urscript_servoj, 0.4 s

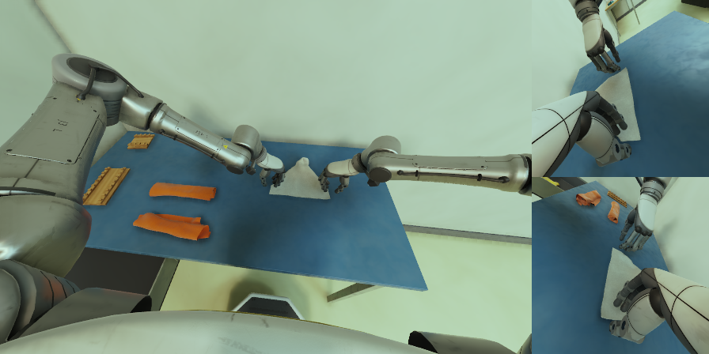R joints 67 68 -88 119 78 -37 -4, 562 -204 178, -3 -10 -99, 35 93 -11, 24, tips 15 31 134, 25 71 135, 6 70 135, -11 71 132. L joints 88 45 -110 114 62 -28 31, 565 35 178, -4 13 -99, -32 94 14, 24, tips 15 -31 134, 25 -71 136, 6 -70 135, -12 -71 131. Torso joints 793. Base. Head 6 50. Camera 133 7 739, 64 7 -77, 11 -99 0
servoj([1.1698, 1.1855, -1.5290, 2.0718, 1.3586, -0.6402, -0.0628]) # right
rq_move(196) # right
set_thumb([0.015, 0.031, 0.134]) # right
set_index([0.025, 0.071, 0.135]) # right
set_middle([0.006, 0.070, 0.135]) # right
set_ring([-0.011, 0.071, 0.132]) # right
servoj([1.5374, 0.7937, -1.9241, 1.9903, 1.0757, -0.4802, 0.5361]) # left
rq_move(197) # left
set_thumb([0.015, -0.031, 0.134]) # left
set_index([0.025, -0.071, 0.136]) # left
set_middle([0.006, -0.070, 0.135]) # left
set_ring([-0.012, -0.071, 0.131]) # left
set_torso([0.793])
set_base([0.000, 0.000, 0.0000])
set_head([0.1055, 0.8736])

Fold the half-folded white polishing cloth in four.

servoj([1.0689, 1.1931, -1.4724, 2.1273, 1.0120, -0.6694, 0.4191]) # right
rq_move(197) # right
set_thumb([0.015, 0.030, 0.134]) # right
set_middle([0.007, 0.071, 0.135]) # right
servoj([1.3891, 0.8150, -1.7789, 2.0365, 0.7974, -0.6877, 0.9199]) # left
rq_move(195) # left
set_thumb([0.016, -0.031, 0.135]) # left
set_ring([-0.012, -0.072, 0.131]) # left
set_base([0.000, 0.000, -0.0001])
set_head([0.1072, 0.8739])
